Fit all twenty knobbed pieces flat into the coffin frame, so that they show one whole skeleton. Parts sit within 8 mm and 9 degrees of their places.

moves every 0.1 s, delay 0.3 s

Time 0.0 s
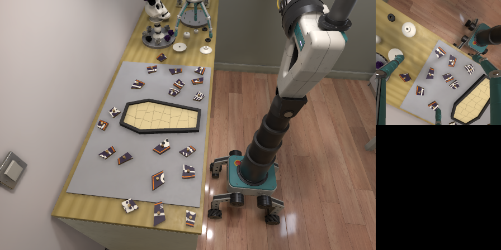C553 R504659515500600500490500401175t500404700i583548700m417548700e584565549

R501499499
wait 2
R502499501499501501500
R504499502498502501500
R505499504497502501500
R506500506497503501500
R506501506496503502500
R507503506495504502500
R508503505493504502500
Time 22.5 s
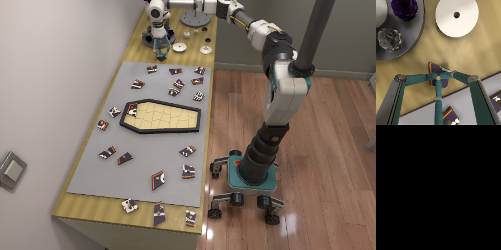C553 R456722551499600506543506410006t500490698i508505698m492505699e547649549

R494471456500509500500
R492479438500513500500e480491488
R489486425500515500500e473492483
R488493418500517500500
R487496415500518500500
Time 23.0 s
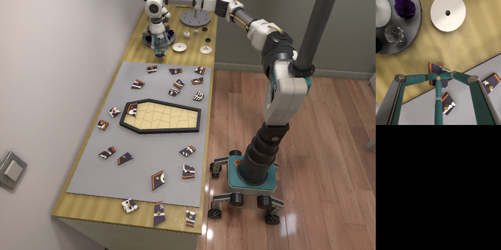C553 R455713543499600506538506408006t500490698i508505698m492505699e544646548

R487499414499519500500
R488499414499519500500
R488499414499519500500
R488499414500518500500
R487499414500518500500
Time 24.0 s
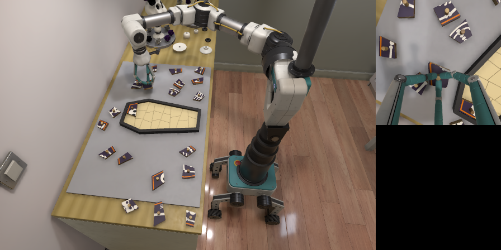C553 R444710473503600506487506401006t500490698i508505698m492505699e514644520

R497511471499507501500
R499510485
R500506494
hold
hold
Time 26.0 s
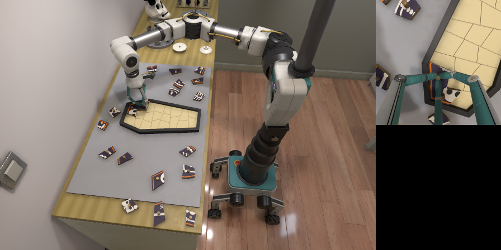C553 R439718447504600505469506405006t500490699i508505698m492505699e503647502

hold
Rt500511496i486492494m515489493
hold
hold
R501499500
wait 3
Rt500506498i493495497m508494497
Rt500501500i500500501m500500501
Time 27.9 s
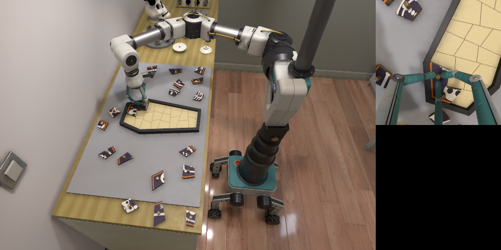C553 R439716447504600505469506405016t500485699i512507698m488507699e504646502

R557497466497480501500
R559498465497480501500
R555499467498481500500
R546499473498485500500
R535500479499488500500
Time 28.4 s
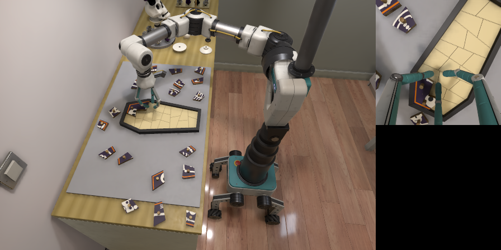C553 R455712438501600503487503401025t500481700i517509699m484509699e506645507

R522499487499493500500
R511499493
hold
R502499498
hold
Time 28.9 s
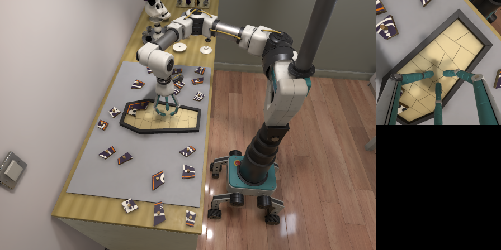C553 R473712427499600501509501400025t500481700i517509699m484509699e506646508

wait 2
B500501500
B501507503
B502519509
B504534515
B506547520
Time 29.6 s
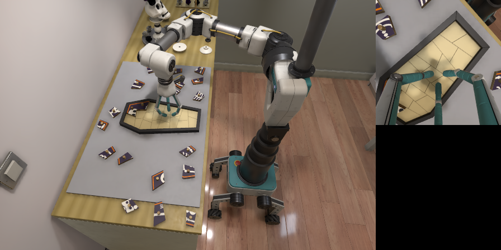C553 R474711426500600500510500400025t500481700i517509699m484509699e506646507

B507557524
R500499494 B507563527
B507565528
B506562528
B506557526
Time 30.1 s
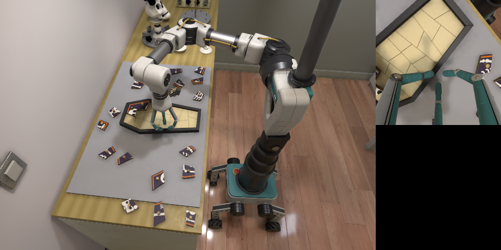C553 R469712402500600500516500401025t500481700i517509699m484509699e496646483

B505549523
B505538518
B503525512
B501511505
hold
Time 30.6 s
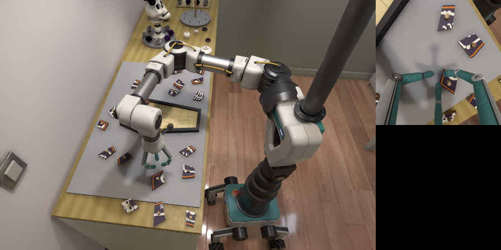C553 R465711357500600501525501403025t500481700i517509699m484509699e485646444

hold
hold
hold
hold
hold
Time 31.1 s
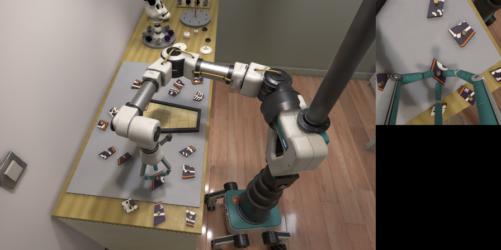C553 R465711350500600500527500404025t500481700i517509699m484509699e484646437

hold
hold
hold
R501502498
R500507497
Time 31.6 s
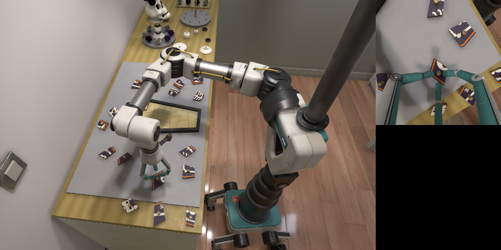C553 R465711349500600500527500404025t500481700i517509699m484509699e483646435

R500514497
R500519498
R501518498
R501514499
R502507499
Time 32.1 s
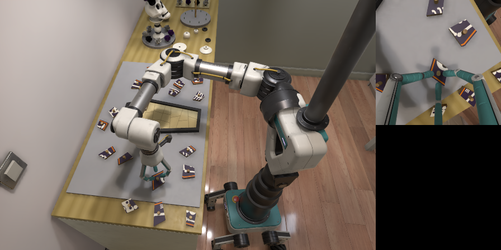C553 R465714349500600500527500404025t500481700i517509699m484509699e483647435

hold
R501500499
hold
hold
hold
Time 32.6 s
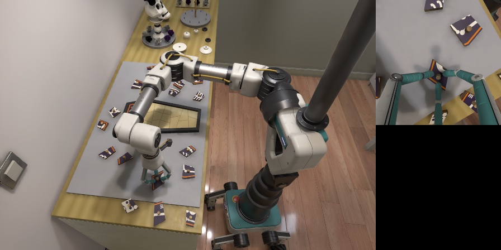C553 R465719349500600500527500404025t500481700i517509699m484509699e483650435

hold
R501498498
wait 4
R501501499t500505500i496498500m504498500
R501503499
R501504499t500505500i495498500m504498500
R501503499t500505500i496498500m504498500
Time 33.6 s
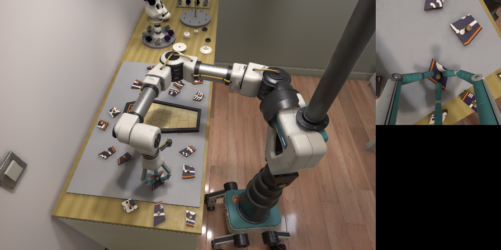C553 R465719348500600500527500404025t500481700i517509699m484509699e483650435

Ri496498500m504498500
Rt500509497i489493496m511493496
Rt500518493i478487490m522487490
Rt500516493i480489491m519489491
Rt500513495i483490492m517490493
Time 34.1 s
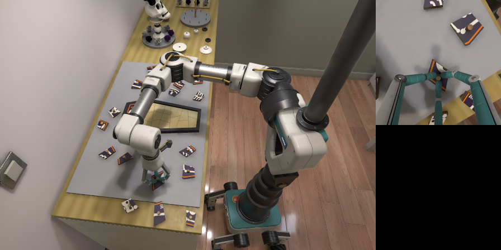C553 R465721348500600500527500404011t500489700i510506700m490506699e483651435

R501498499m516490493
R501494499i482489491m517489492
R501490500t500513495m518489492
R500482503500499500500i481489492
R497476509500497500500t500514495i481488491m519489491
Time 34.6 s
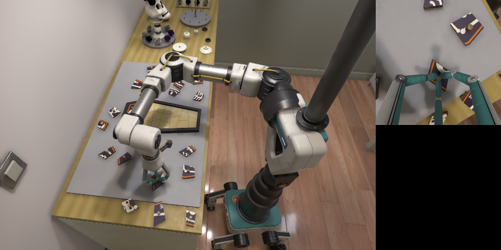C553 R465721348500600500527500404006t500492698i509505699m492505699e483651435

R490474520500492500500i480488491
R484477533500488500500
R475484549500482500500
R470491561500478500500
R465496570500475500500
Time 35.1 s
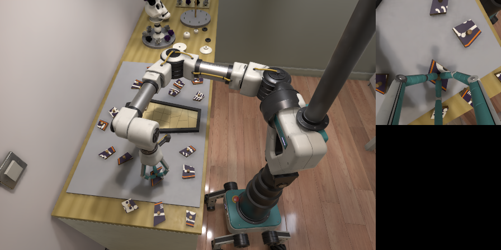C553 R463714351500600500530500405006t500491698i509505699m492505699e484648437

R464499573500474500500i481489491
R463499573501474500500
R463499573501473501500
R463498573501473501500
R464498573501473501500e519497525
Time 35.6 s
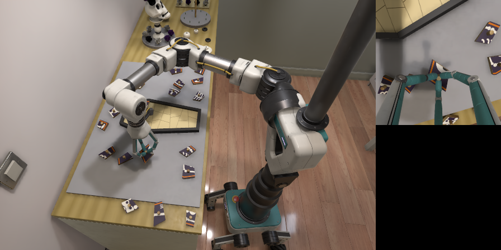C553 R449710380500600499561499421006t500491698i509505699m492505698e494647458

R466498570501474500500
R468500564501476501500
R474504551500481501500
R481509538500486501500
R489511522501491501500
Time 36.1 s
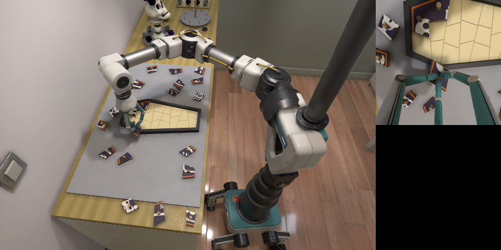C553 R434710409500600500585499447006t500491698i509505699m492505698e500647467

R495510511
R499506502
hold
R502500498500500500500
hold
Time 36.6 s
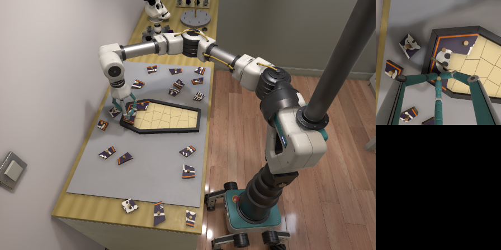C553 R426714425500600500594500466006t500491698i509505699m492505698e503648470

hold
R500500499500501500500
R500501499500502500500
R500504499
R501505499
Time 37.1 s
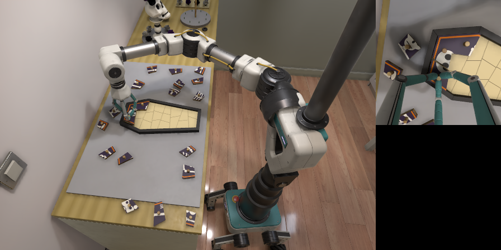C553 R426715425500600500594500466006t500491698i509505699m492505698e503648470

R501506499
R501505499
R500504499
R500502499
hold
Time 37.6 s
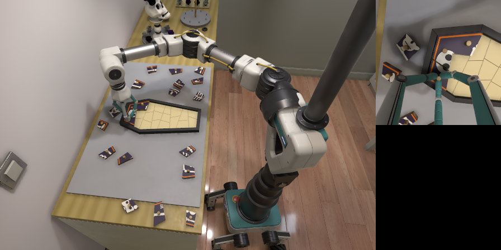C553 R425717425500600500593500464006t500491698i509505699m492505698e502649470

hold
Rt500510497i485491494m515492494
R501498499t500503499i495497498m505497498
Rt500499500i501500500m499500500
R500497500t500499500i501501500m499501500
R501494500t500498500i501501500m499501500
R500490500500501500500t500498500i502501500m498501500
R498485501500506500500t500494500i505503500m495502500
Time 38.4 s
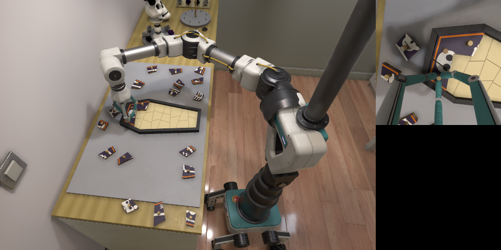C553 R425718425500600500593500464009t500490699i510506699m491506699e502650470

R493482504500512500500t500493500i505503500m495503500
R485485509500523500500i504502500m495502500
R478490514500533500500
R470495519500544500500t500499501
R465497522500551501500m499500501
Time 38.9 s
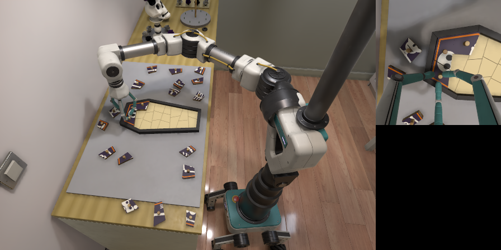C553 R423713426500600500588500453023t500482699i516509699m485509699e501648468

R465499523501553501500
R468500521501549501500
R475505517501539500500
R483510512501528500500
R491512507501516501500
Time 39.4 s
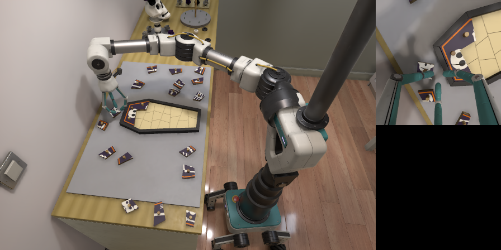C553 R410712435500600499543499410025t500481700i516509699m483509700e496647462

R497511503501508501500
R500506500
hold
hold
hold
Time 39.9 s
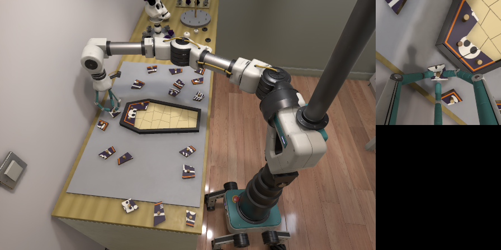C553 R403716439500600500511500401025t500481700i516509699m483509700e492648455

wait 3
R502498499
hold
hold
R502503499t500506500i496498501m505498500
R503507499
R503510499t500506500i496498500m505497500
R502508499t500504500i495497500m505497500
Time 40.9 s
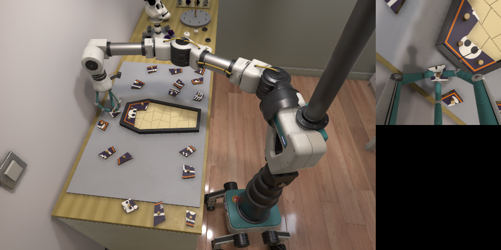C553 R403717439500600500511500401025t500481700i516509699m483509700e492649455

R502505499t500510496i488493495m512493495
Rt500502500i498499500m502499500
Rt500505499i495497498m507496498
Rt500509497i490494496m512493495
R501499499t500513495i486491494m517490493
